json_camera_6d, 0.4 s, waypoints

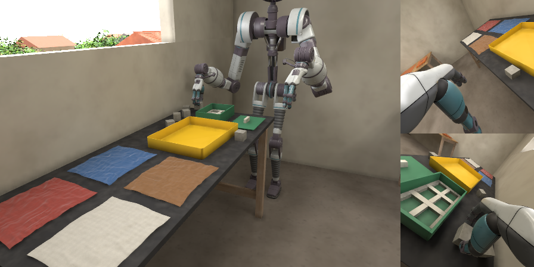R -8 -230 2021, 3 94 35, -38 33 -86, 45, tips 21 25 153, 30 90 154, 6 90 154. L 463 -165 1421, 3 94 35, 53 -31 79, 119, tips 21 13 152, 30 -130 154, 6 -130 154. Base. Camera 565, -3 -94 -35
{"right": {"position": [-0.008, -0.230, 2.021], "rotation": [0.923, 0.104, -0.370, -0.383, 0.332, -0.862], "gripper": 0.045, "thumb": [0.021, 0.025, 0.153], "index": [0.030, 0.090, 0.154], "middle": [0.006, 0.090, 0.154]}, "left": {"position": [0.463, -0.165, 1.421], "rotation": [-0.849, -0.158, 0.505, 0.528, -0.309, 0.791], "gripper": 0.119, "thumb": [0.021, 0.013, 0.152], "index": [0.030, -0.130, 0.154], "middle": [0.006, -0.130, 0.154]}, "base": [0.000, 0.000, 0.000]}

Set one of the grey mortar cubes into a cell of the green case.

{"right": {"position": [-0.005, -0.282, 1.995], "rotation": [0.924, 0.103, -0.369, -0.382, 0.333, -0.862], "gripper": 0.030, "thumb": [0.022, 0.042, 0.150], "index": [0.030, 0.078, 0.152], "middle": [0.006, 0.085, 0.153]}, "left": {"position": [0.464, -0.164, 1.421], "rotation": [-0.849, -0.159, 0.504, 0.528, -0.310, 0.791], "gripper": 0.119, "thumb": [0.021, 0.013, 0.152], "index": [0.030, -0.130, 0.154], "middle": [0.006, -0.130, 0.154]}, "base": [0.000, 0.000, 0.000]}
